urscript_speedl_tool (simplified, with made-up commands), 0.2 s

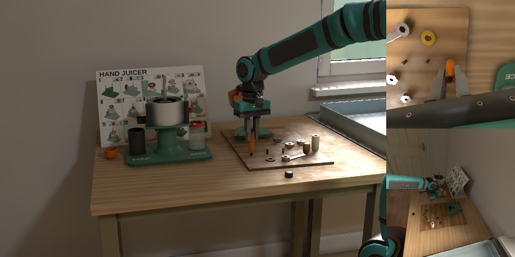R 181 426 1312, 0 100 0, -94 0 -35, 17. Camera 505, -1 29 96, 100 3 0

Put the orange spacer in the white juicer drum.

speedl(in_tool([-0.049, 0.051, -0.193, 0.00, 0.00, 0.00]), a=5)
rq_move(232)
